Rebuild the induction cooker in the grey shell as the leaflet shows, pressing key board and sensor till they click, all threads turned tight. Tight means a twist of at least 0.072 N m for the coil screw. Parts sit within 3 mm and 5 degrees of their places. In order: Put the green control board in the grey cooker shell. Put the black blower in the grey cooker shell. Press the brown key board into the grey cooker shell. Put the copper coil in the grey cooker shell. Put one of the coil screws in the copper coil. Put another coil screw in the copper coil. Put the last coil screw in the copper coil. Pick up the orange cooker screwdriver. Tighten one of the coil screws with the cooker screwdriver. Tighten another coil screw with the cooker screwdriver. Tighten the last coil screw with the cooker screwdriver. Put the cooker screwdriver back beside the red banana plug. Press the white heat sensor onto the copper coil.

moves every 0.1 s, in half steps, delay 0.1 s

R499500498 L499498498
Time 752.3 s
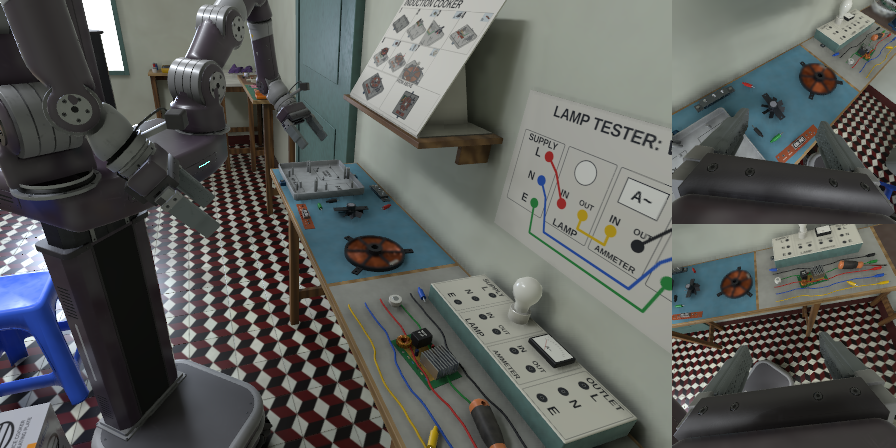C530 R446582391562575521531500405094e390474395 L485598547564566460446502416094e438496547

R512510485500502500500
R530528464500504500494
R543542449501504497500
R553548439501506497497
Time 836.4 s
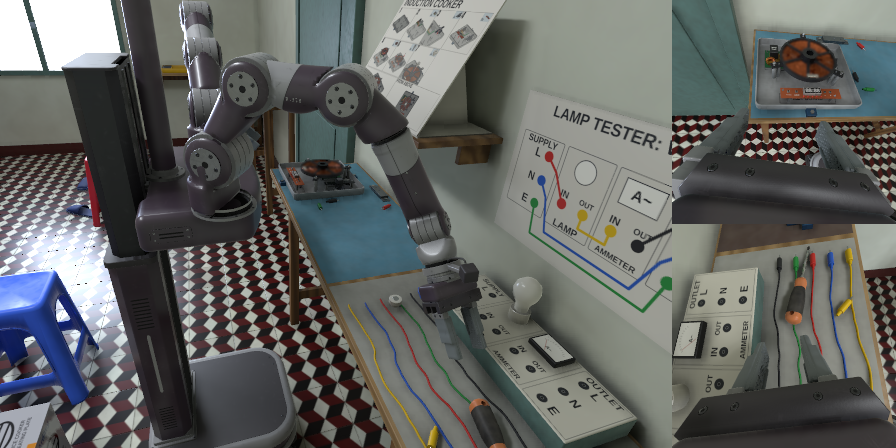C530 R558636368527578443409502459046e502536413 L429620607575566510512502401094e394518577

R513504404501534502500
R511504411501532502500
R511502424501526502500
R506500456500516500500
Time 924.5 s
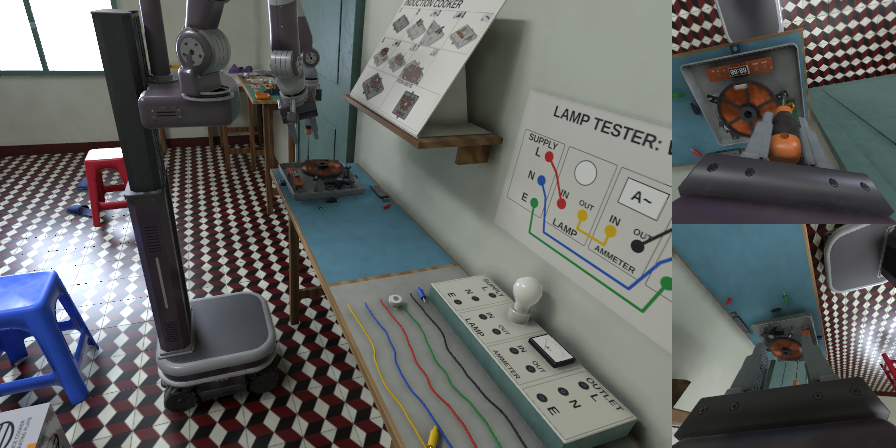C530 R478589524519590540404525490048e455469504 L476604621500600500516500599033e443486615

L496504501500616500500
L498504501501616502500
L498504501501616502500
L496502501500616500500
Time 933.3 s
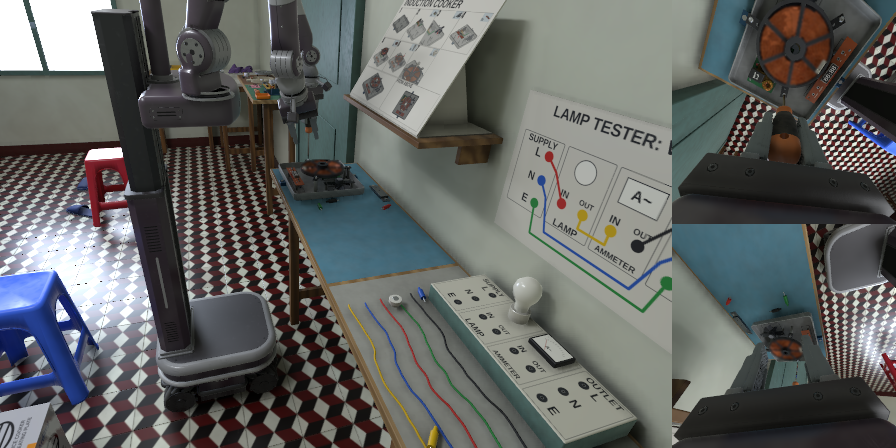C530 R478589524519590540404524490048e455469504 L476602622500600501427500431033e442485615

L496508499500434500500
L496514501500484500500
L498510501499542498500
L498504501500584500500
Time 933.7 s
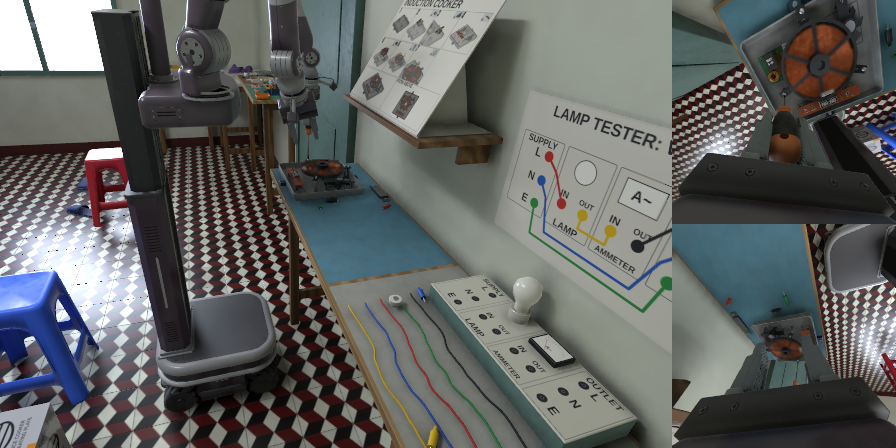C530 R478589524519590540404524490048e455469504 L476604622500600500468500405033e443486615

L497504499500602500500
L498504501500606500500
L498504501500608500500
L498504501500602500500
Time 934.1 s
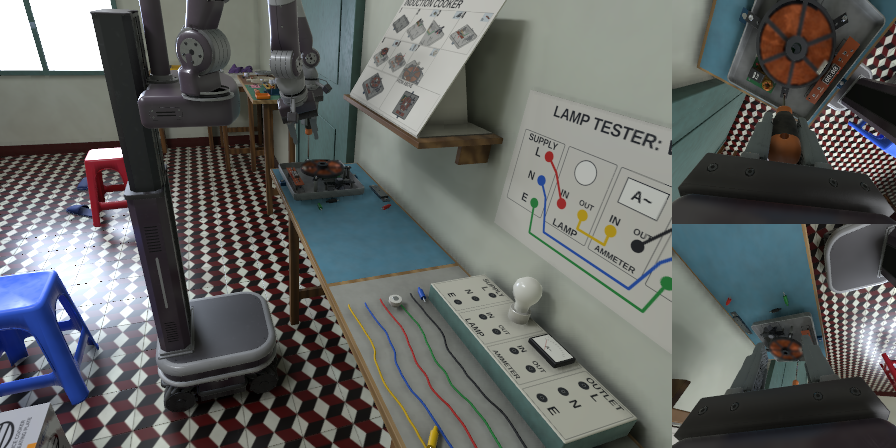C530 R478589524519590540404525490048e455469504 L476604622500600501415500447033e443486615

L498504501500566500500
hold
hold
hold
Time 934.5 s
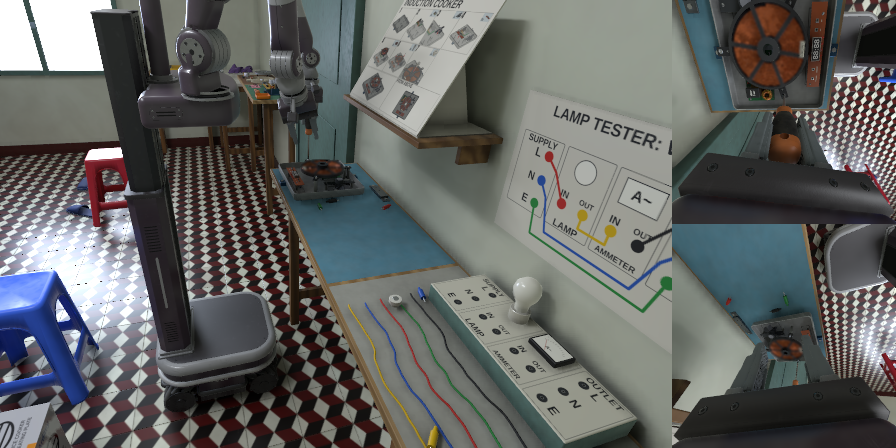C530 R478589524519590540404525490048e455469504 L476604622500600501401500490033e443486615

L497480499500492500500
L498458494500482500500
L504456465500484500500
L510472431
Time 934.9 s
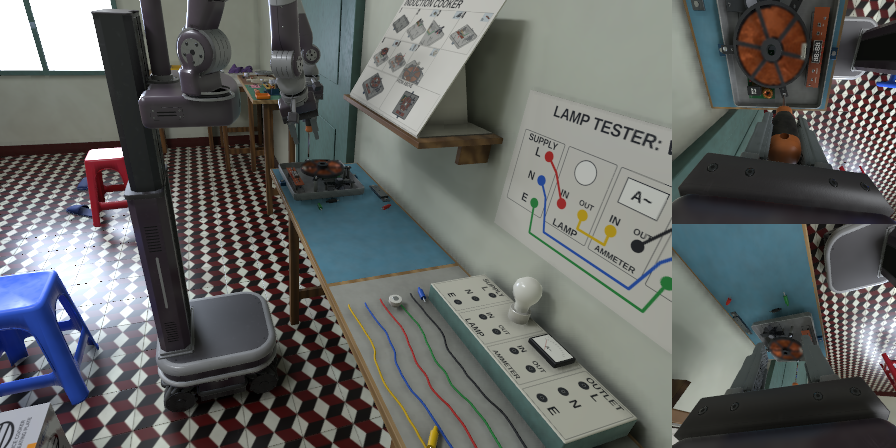C530 R478589524518590540404524490048e455469504 L477600621500600501401500483033e441483614

L513486415500498500500
L516494414
L517498416
L516500418
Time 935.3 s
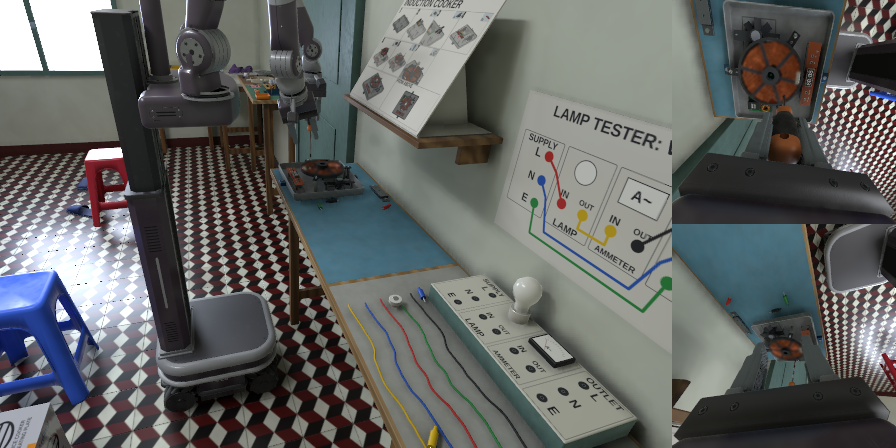C530 R478589524519590540404524490048e455469504 L480596604500600501402500480033e441481604

L513500417497498499500
L513500417
L514498414
L515498421
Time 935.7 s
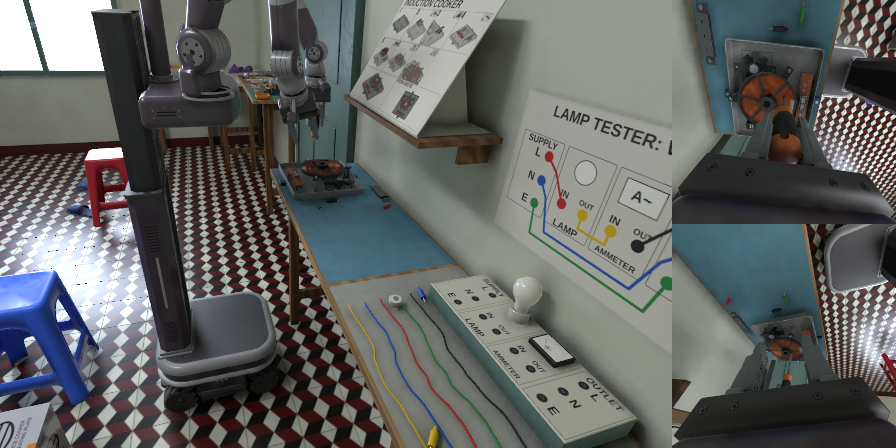C530 R478589524519590540404524490048e455469504 L483596586500600501402500479033e442483593

L506500451
L501500485
L498498501500500500500
L497498503500498500500
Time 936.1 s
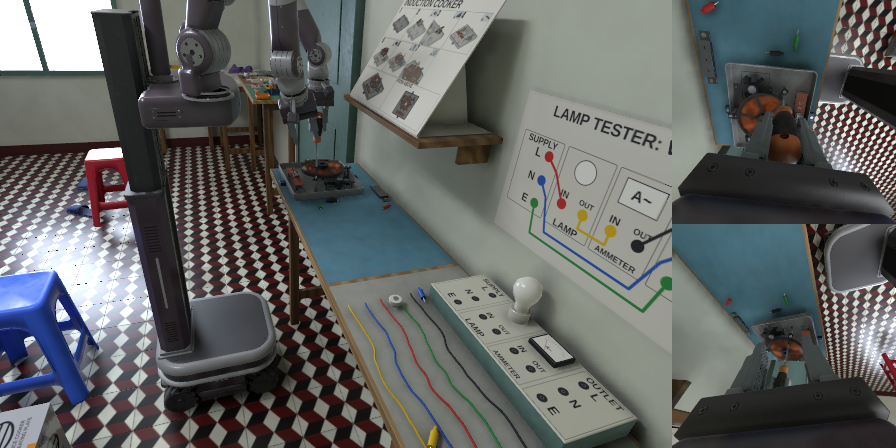C530 R478589523519590540404524490048e455469504 L486597574500600500402500479033e443485587

hold
L497502499
L497516499
L496530499
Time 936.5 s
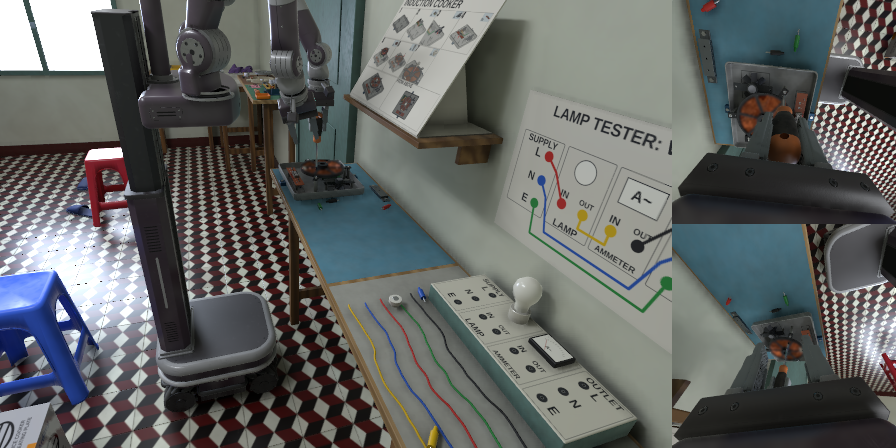C530 R478589524519590540404524490048e455469504 L485597575500600500403500478033e443486587

L496530499
L496524499497508499500
L496512501498548501500
L496506501498592501500
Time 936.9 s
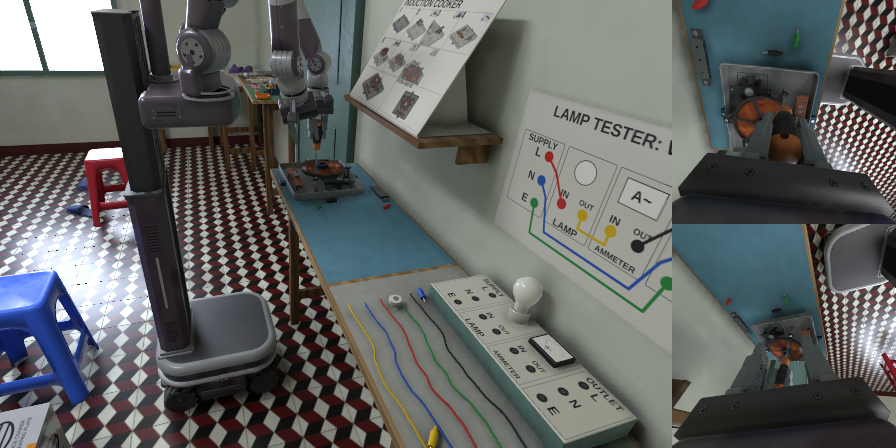C530 R478589524519590540404524490048e455469504 L485603574500600500402500480033e446490586

L496506499498610501500
L496506499498614501500
L494506502498616501500
L494506502498616501500
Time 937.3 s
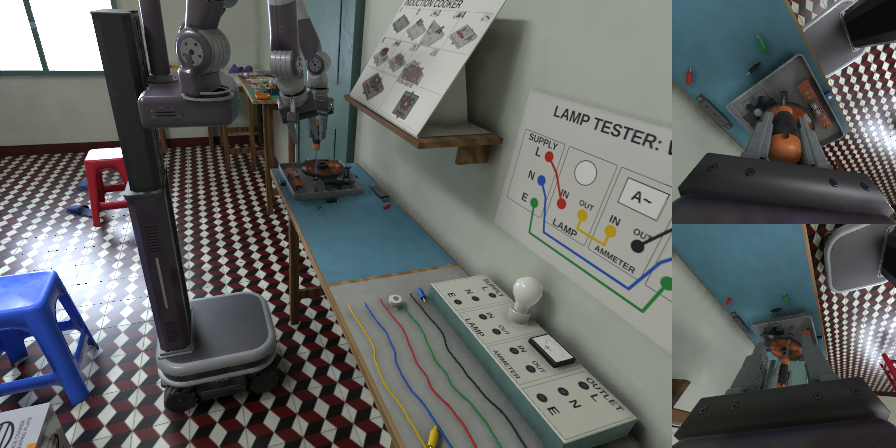C530 R478589524519590540404525490048e455469504 L485603574500600501416500554033e446490586

L494506502498616501500
L494506502498616501500
L497506503498616501500
L497506503501614502500
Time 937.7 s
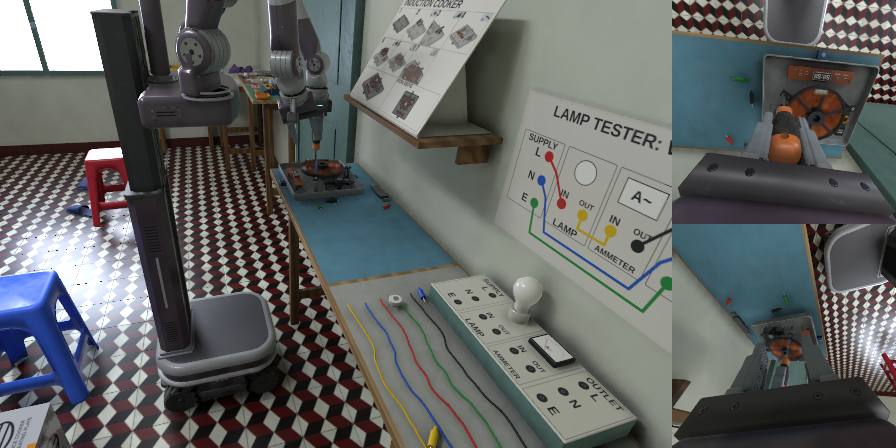C530 R478589524519590540404525490048e455469504 L485603574501600500489500599033e445489586

L497506503500616500500
L495506504500616500500
L497506503500614500500
L497506503500614500500
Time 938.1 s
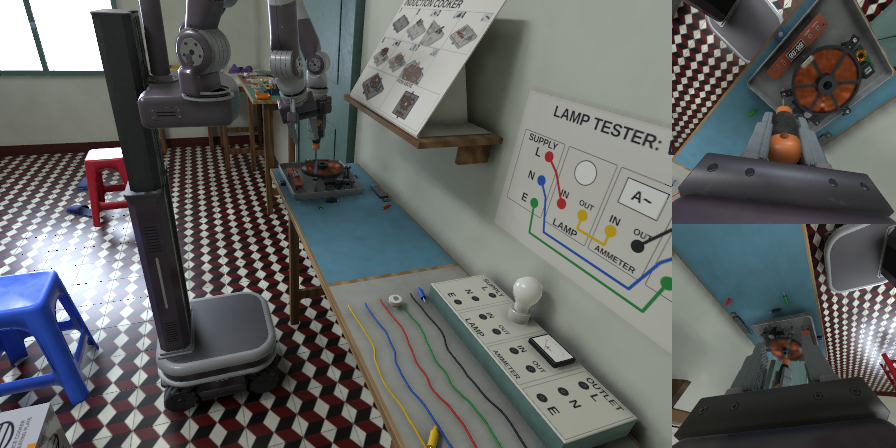C530 R478589524519590540404525490048e455469504 L485603575500600500569500572033e446489586

L497506503500616500500
L497506503500616500500
L499506503500616500500
L499506503500616500500
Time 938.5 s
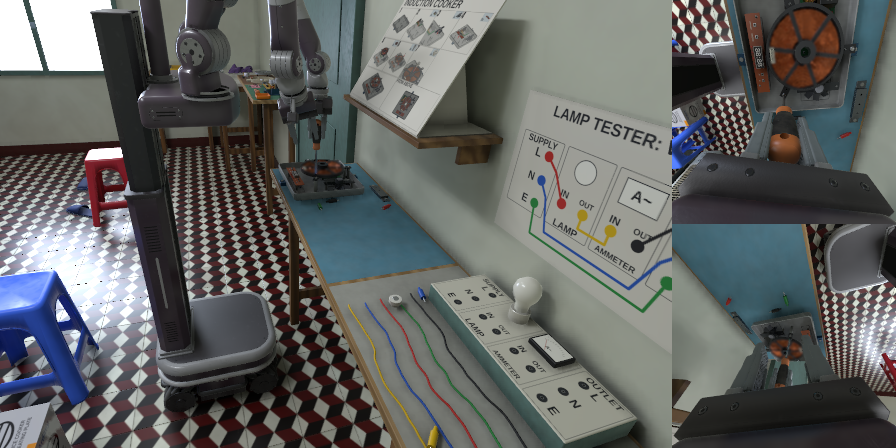C530 R478589524519590540404525490048e455469504 L485603575500600499600500493033e446489587

L498506501500614500500
L498506501500616500500
L498506501499616498500
L496506501499606498500
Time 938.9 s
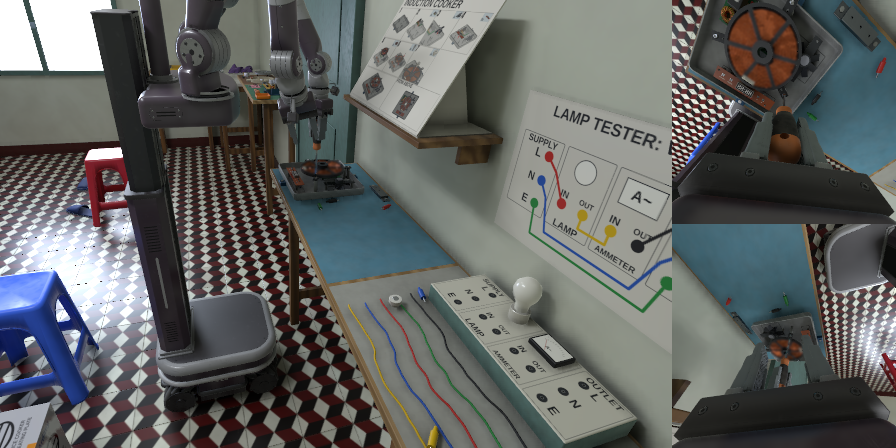C530 R478589524519590540404525490048e455469504 L485603575499600500558500419033e446490586

L498506501499566498500
L499506503500524500500
hold
hold
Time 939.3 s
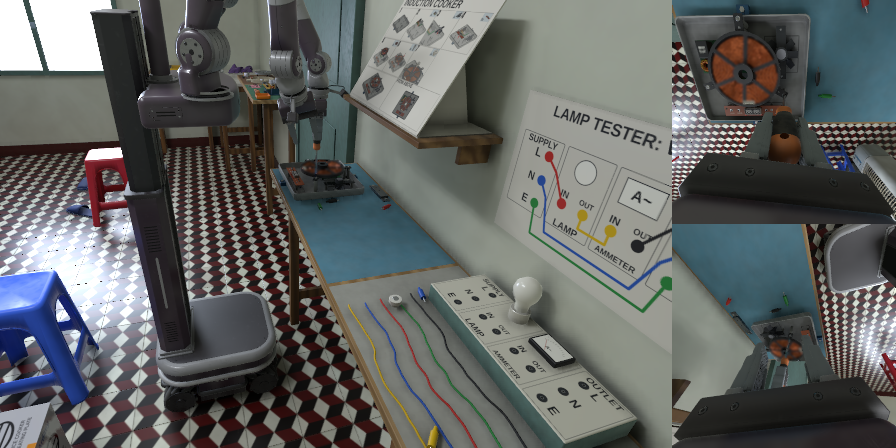C530 R478589524519590540404525490048e455469504 L485603575500600500511500401033e446490586

L496496501
L496488501499492498500
L499486503499452498500
L497492503500408500500
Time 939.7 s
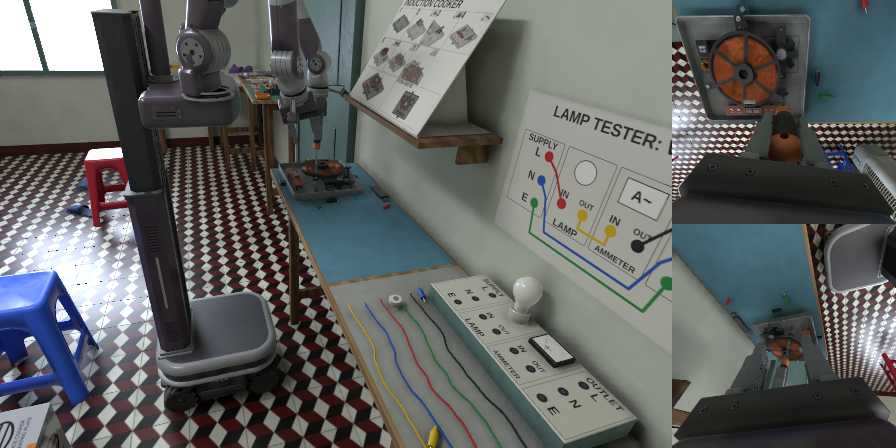C530 R478589524519590540404524490048e455469504 L485602575500600500513500401033e445489586

L494496502500390500500
L494498502502386499500
L496498501502386499500
L496498501500386500500
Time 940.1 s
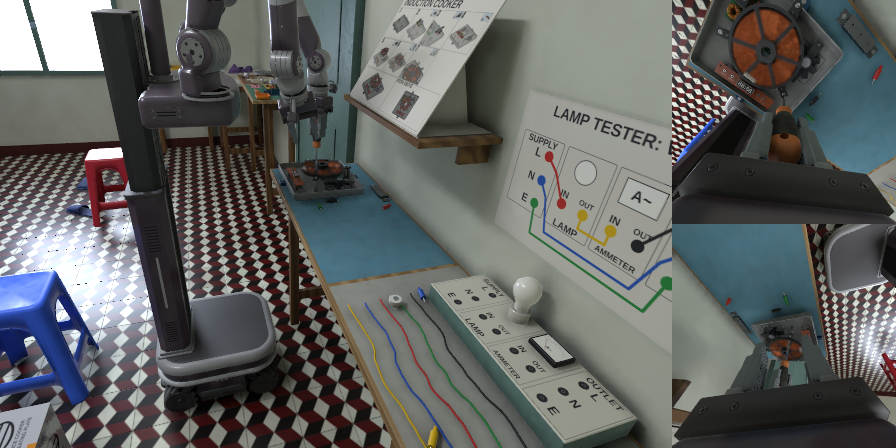C530 R478589524519590540404525490048e455469504 L485601575500600500579500439033e445488587

L496498501500386500500
L496498501500386500500
L496498501500386500500
L496498501500386500500
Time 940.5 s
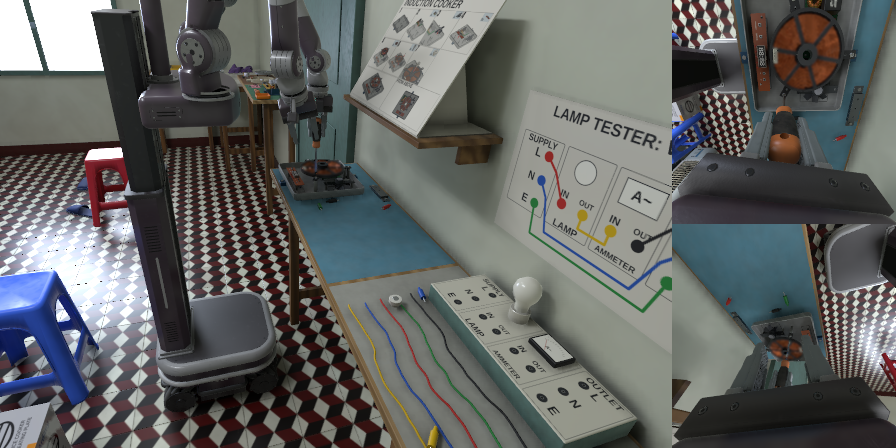C530 R478589524519590540404524490048e455469504 L485601575500600500598500521033e445488587

L496498499500386500500
L497498499500386500500
L497498499500386500500
L497498499499386498500
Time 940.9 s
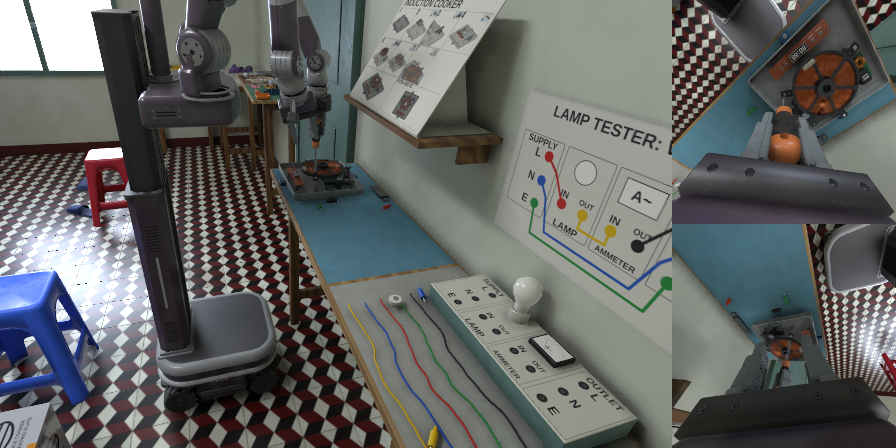C530 R478589524519590540404524490048e455469504 L485601575500600500546500589033e445488586

L498498501499386498500
L498498501500386500500
L498498501500386500500
L498498501500384500500
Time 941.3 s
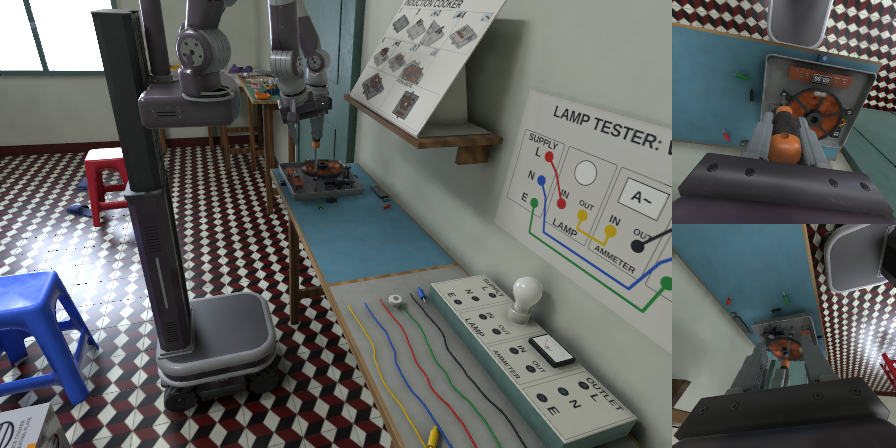C530 R478589524519590540404524490048e455469504 L485601574500600500461500592033e445488586

L498498501500386500500
L498498501502386499500
L498498501502388499500
L498500501499396498500
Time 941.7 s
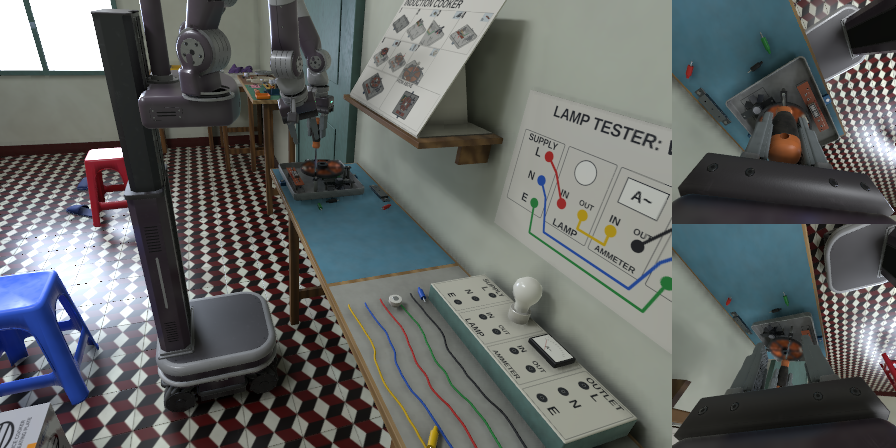C530 R478589524519590540404524490048e455469504 L485601574500600500404500528033e445489586

L499508503499434498500
L499514503500486500500
L498508501500546500500
L496504499499592498500
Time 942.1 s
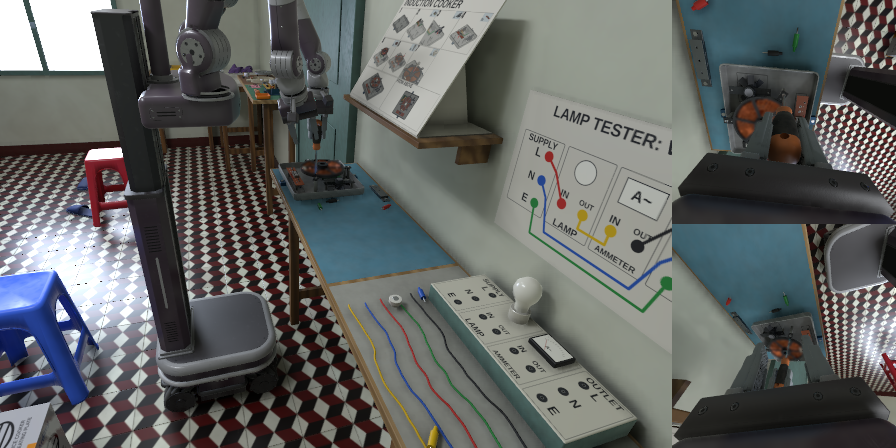C530 R478589524519590540404524490048e455469504 L485603574500600500402500480033e446490586

L496504499499612498500
L496504501498614501500
L497502503499616503500
L496502501498618501500
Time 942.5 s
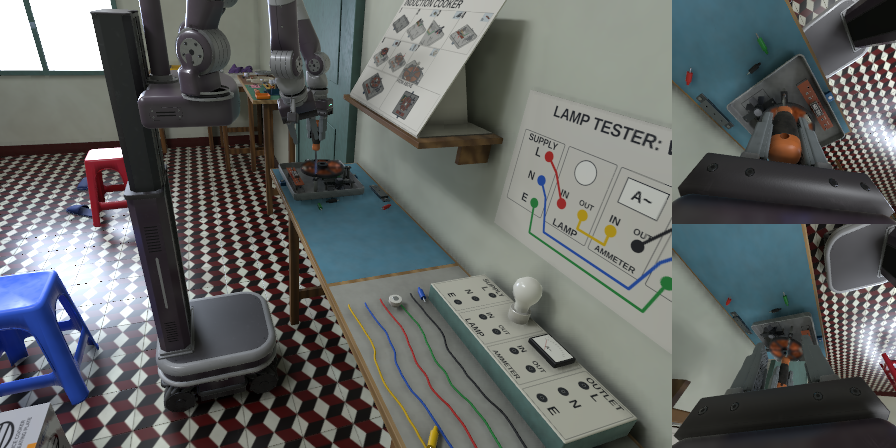C530 R478589524519590540404525490048e455469504 L485603574500600500416500554033e446490586

L496502501500616500500e506500498
L496502501500616500500
L496502501500616500500
L497502503500616500500
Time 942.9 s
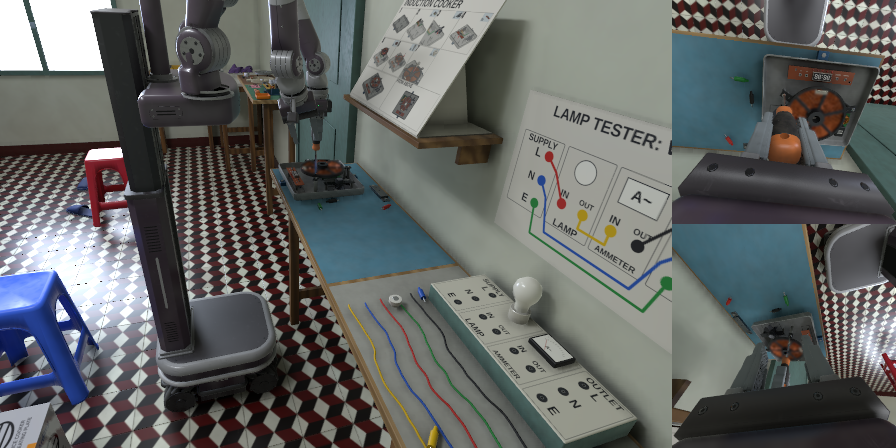C530 R478589524519590540404525490048e455469504 L485603574500600500488500599033e446489586

L497502503500616500500
L497502503500616500500
L497502503500616500500
L497502503500616500500
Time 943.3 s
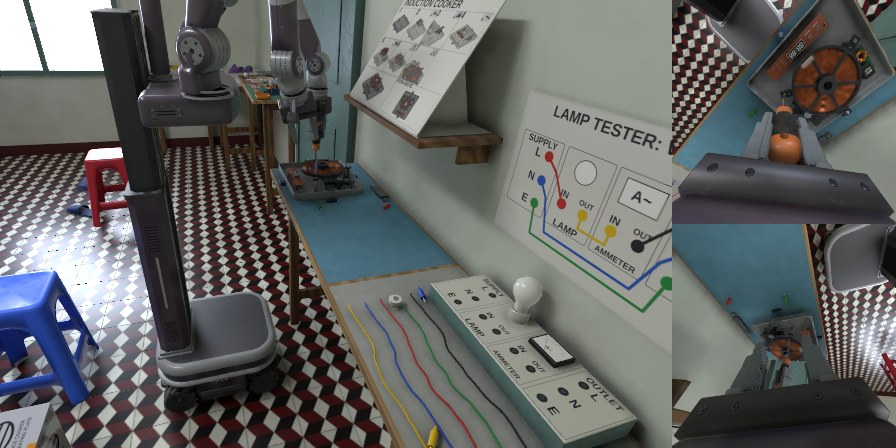C530 R478589524519590540404525490048e455469504 L485603575500600500569500572033e446489586

L497502503500616500500
L499502503500614500500
L498502501502616499500
L498502501502616499500
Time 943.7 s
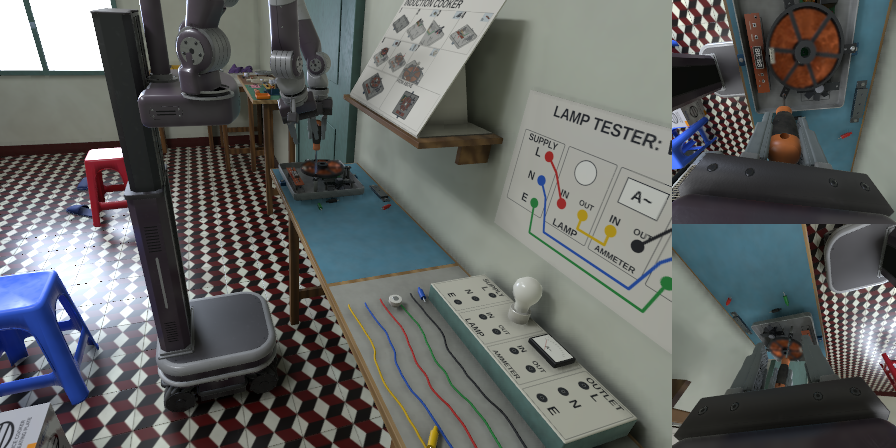C530 R478589524519590540404524490048e455469504 L485603575500600499600500493033e446489586

L499502503500614500500
L499502503500616500500
L498502501499616498500
L498502501499608498500
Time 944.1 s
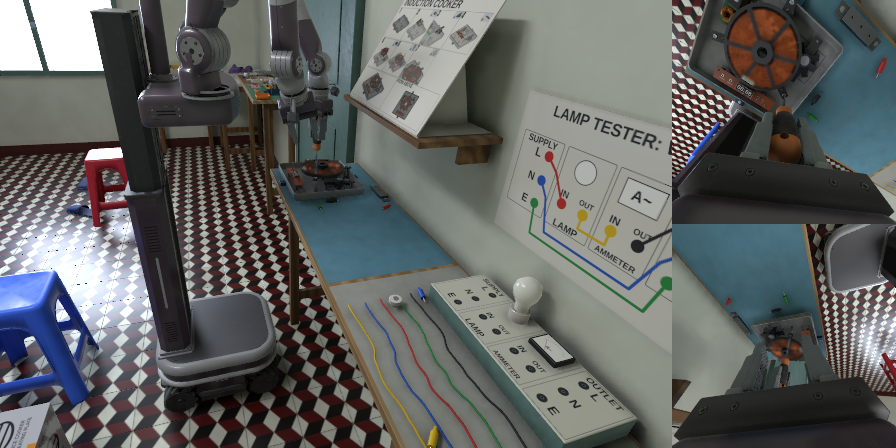C530 R478589524519590540404525490048e455469504 L485603575500600500558500418033e446490586

L498502501499568498500
L498502501500524500500
hold
hold
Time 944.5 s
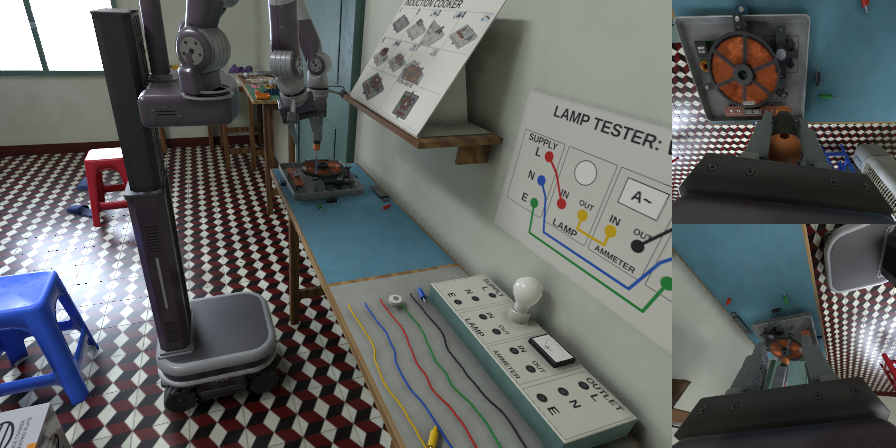C530 R478589524519590540404525490048e455469504 L485603575500600500510500401033e447490586

L497494503499500498500
L497488503499492498500
L499488503500452500500
L496494501500408500500
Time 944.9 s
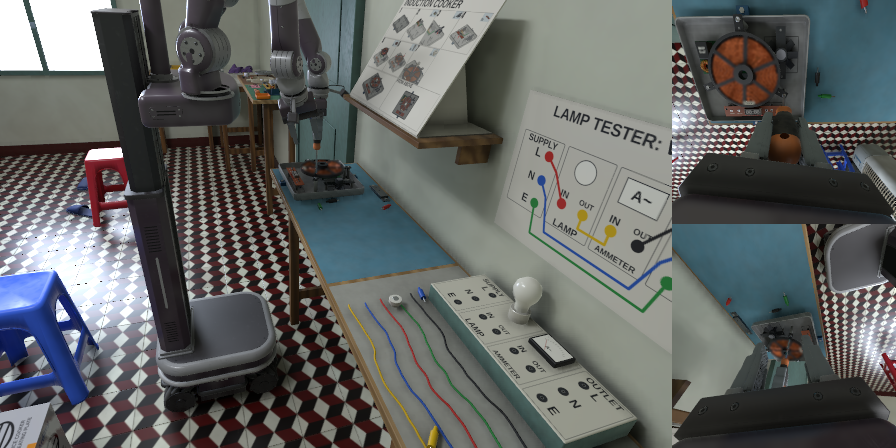C530 R478589524519590540404524490048e455469504 L486602575500600500513500401033e446489586

L496496501502388499500
L494496502502386499500
L496498501500388500500
L496498501500386500500
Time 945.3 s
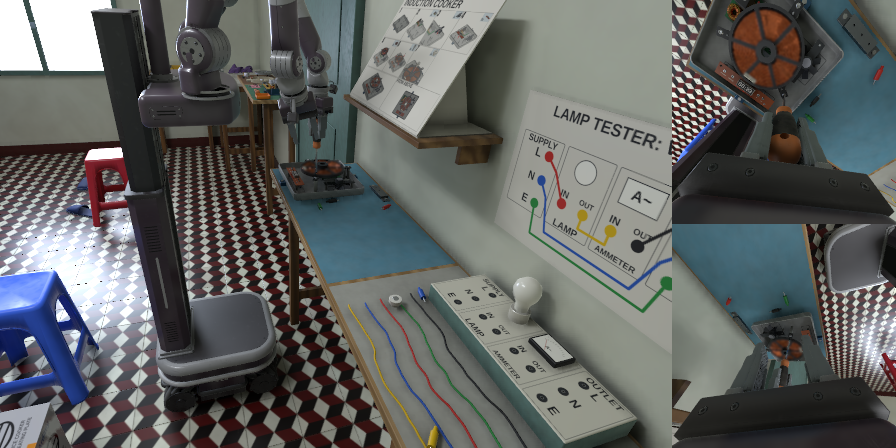C530 R478589524519590540404524490048e455469504 L485602575500600500579500438033e445488586

L496498501500386500500
L496498501500386500500
L496498501500386500500
L496498499502386499500
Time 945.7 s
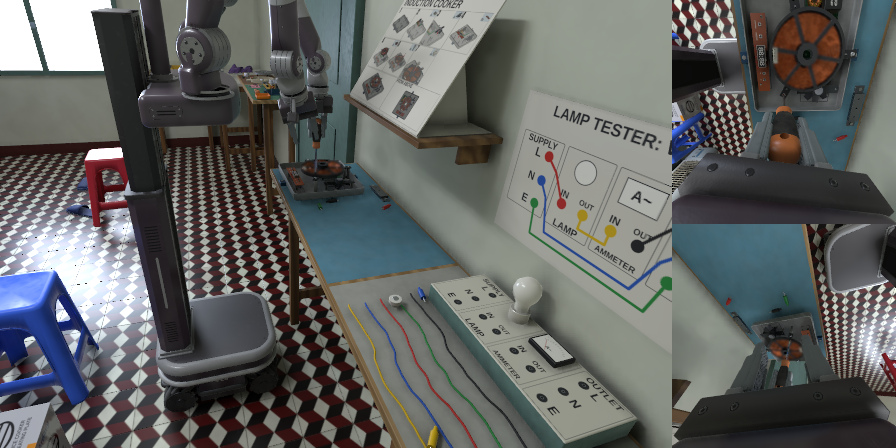C530 R478589524519590540404524490048e455469504 L485602575500600500598500521033e445488587

L496498499502386499500
L497498499499386498500
L498498501499386498500
L496498501500386500500
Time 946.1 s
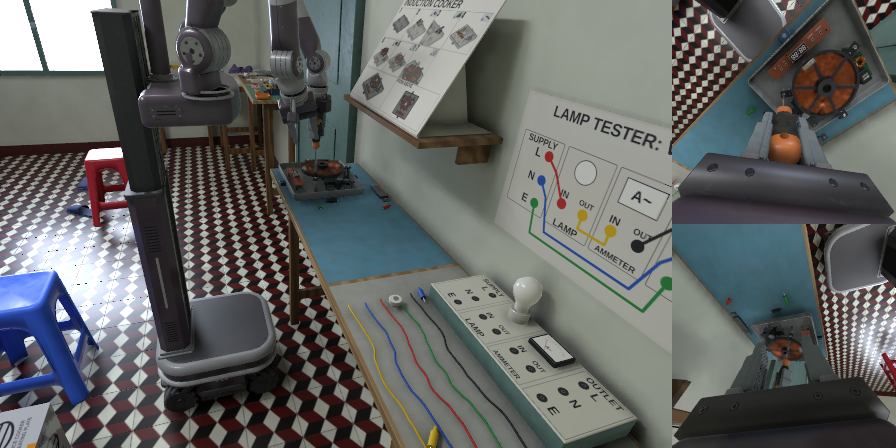C530 R478589524519590540404524490048e455469504 L485602574500600500546500589033e445488586

L498498501500386500500
L497498499500384500500
L497498499499386498500
L498498501499386498500
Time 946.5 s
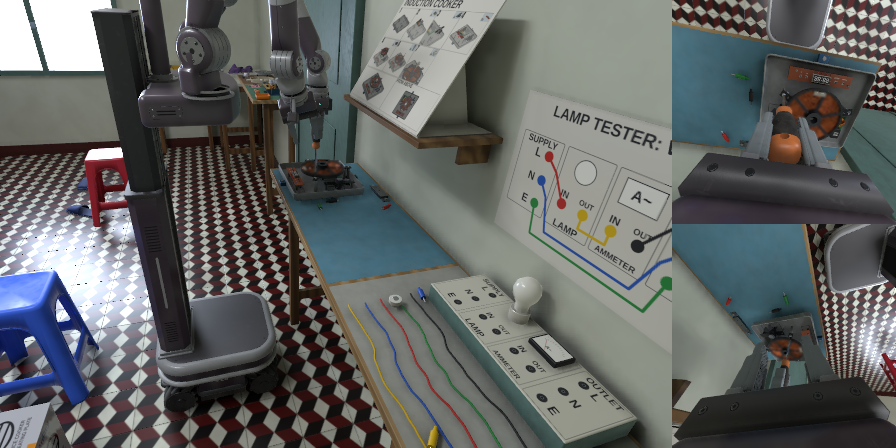C530 R478589524519590540404524490048e455469504 L485602574500600500461500592033e445488586

L498498501500386500500
L500498500500386500500
L501498502499386498500
L499500503499394498500
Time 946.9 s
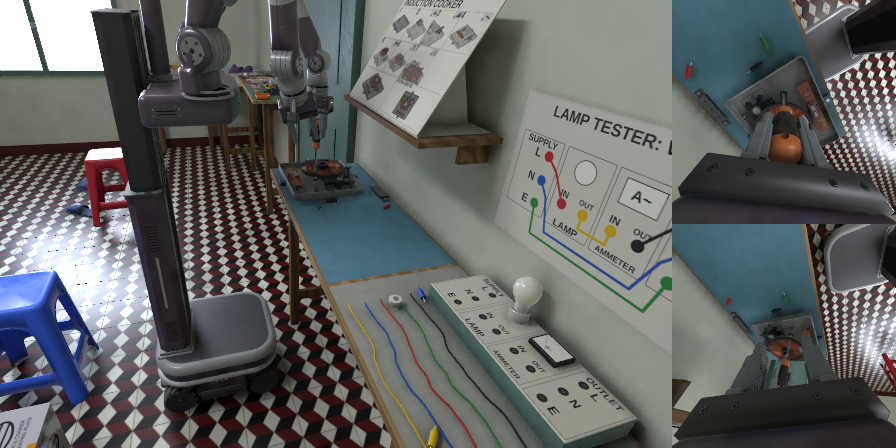C530 R478589524519590540404524490048e455469504 L485602574500600500404500528033e445489586

L496506501500436500500
L496512501500486500500
L498510501500546500500
L497504499500592500500
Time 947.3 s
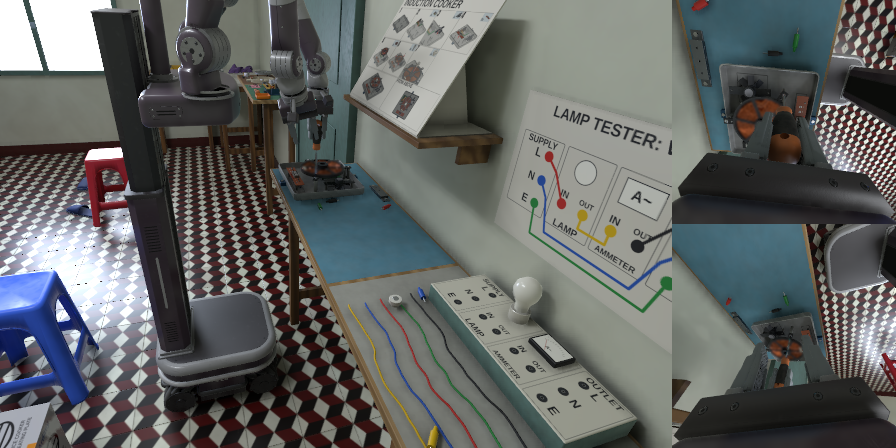C530 R478589524519590540404524490048e455469504 L485603574500600500402500480033e446490586

L496504501500612500500
L496504501498616501500
L496504501498616501500
L494504502498616501500
